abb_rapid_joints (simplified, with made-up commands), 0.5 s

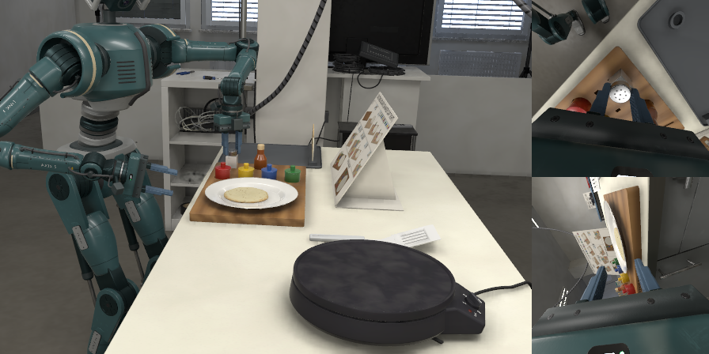R joints -37 44 -6 130 46 -6 74, 362 -197 921, 83 51 -24, -20 -12 -97, 50. L joints 90 46 -108 122 -100 75 42, 364 164 927, 0 0 -100, 57 82 0, 35. Torso joints 445. Base. Camera 1208 -1494 1432, -38 87 -30, 91 41 3
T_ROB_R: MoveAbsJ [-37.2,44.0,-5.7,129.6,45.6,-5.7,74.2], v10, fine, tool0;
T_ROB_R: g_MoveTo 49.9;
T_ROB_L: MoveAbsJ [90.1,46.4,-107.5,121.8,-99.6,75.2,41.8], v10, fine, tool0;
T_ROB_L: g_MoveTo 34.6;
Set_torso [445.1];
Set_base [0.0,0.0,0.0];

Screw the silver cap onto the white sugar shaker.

T_ROB_R: MoveAbsJ [-37.1,43.9,-5.6,129.7,45.6,-5.9,74.2], v10, fine, tool0;
T_ROB_L: MoveAbsJ [91.8,46.1,-109.6,121.6,-99.0,73.7,-19.8], v20, fine, tool0;
T_ROB_L: g_MoveTo 0.0;
Set_base [0.0,-0.1,0.0];
